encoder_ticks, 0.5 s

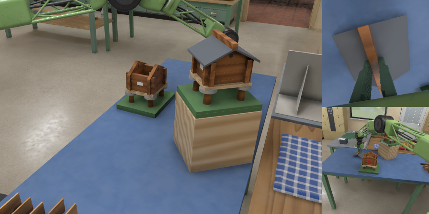R joints -14 76 45 0 59 -126, 1126 268 42, 0 0 -100, -63 -77 0, 16. Torso joints 782. Base. Camera 812 -1011 676, 4 87 -49, 100 -3 2
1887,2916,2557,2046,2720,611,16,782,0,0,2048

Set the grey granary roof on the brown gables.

1888,2895,2570,2046,2728,609,0,783,0,0,2048
